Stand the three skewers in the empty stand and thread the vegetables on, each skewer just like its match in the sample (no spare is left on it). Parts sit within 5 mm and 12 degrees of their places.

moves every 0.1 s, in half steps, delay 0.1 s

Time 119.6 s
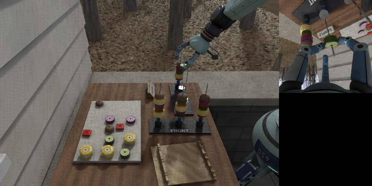C535 R549621478449585512422460452044t500491647i537522646m467519647e614514409

R502572501
R501572503
R500568500
R500562500
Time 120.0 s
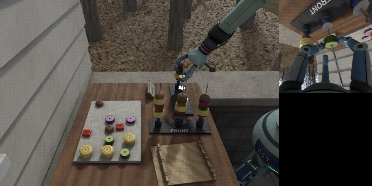C535 R549634478449585512422460452044t500491647i537522646m467519647e610517416

R502546501
R502530501
R500514500
hold
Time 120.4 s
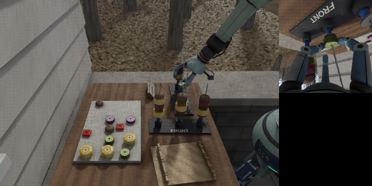C535 R549643478449585512422460452044t500491647i537522646m467519647e604521422

hold
hold
hold
Ri506503500
Rt500503499
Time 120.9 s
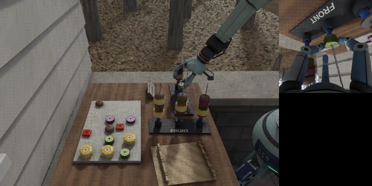C535 R549643478449585512422460452044t500491647i537522646m467519647e604521422

Rt500504498i506504500
Rt500502499i506504500
Rt500499500i506504500
Rt500498501i506503500
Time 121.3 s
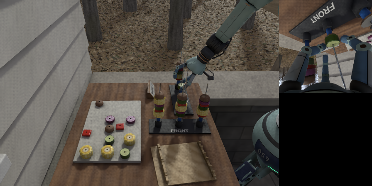C535 R549643478449585512422460452049t500494646i546527647m467519647e605521422

hold
hold
hold
R522498496
R544494495
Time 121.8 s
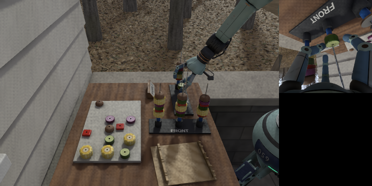C535 R550643478449585512422460452052t500492647i550529647m467519647e605520422

R550488495
R542480494500498500500
R516466497
R485450500500494500500
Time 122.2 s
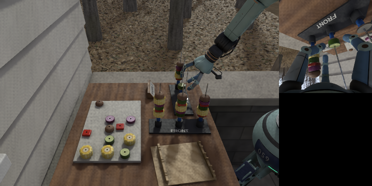C535 R559640477449585512422460452052t500492647i550529647m467519647e611517418

R453434502500488500500
R427422506498484499500
R411424503498482499500
R404434497498480499500
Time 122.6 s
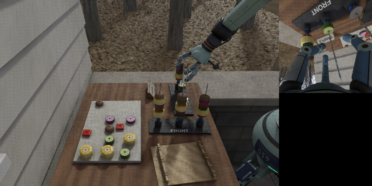C535 R547625477448585507427460445052t500492647i550529647m467519647e611516414

R399454483498478499500
R397476468499476502500
R398500451499476502500
R400520439497476501500
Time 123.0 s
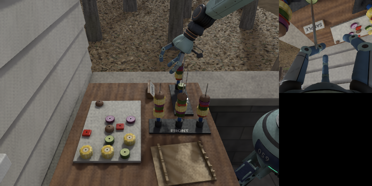C535 R528617474449586498435460435052t500492647i550529647m467519647e606518415

R406538433497476501500
R413552429497478501500
R420560427497480501500
R427564427499482502500
